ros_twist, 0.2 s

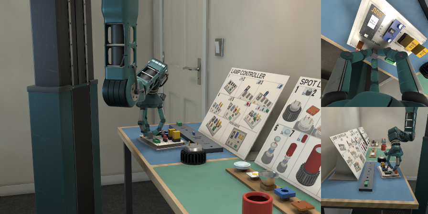R 59 276 46, 2 -3 -100, 68 -73 4, 18, tips 0 -16 151, 15 9 151, -16 9 151. Base. Camera 508 -1041 378, -29 94 -17, 96 29 -1

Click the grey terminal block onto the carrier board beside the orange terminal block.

twist: {linear: {x: -0.001, y: 0.002, z: 0.027}, angular: {x: 0.00, y: 0.00, z: 0.00}}
gripper: {position: 0.017}
thumb: {thumb_x: 0.000, thumb_y: 0.001, thumb_z: -0.005}
index: {index_x: 0.000, index_y: 0.000, index_z: 0.000}
middle: {middle_x: 0.006, middle_y: -0.002, middle_z: 0.000}
cmd_vel: {linear: {x: 0.000, y: 0.000}, angular: {z: 0.00}}
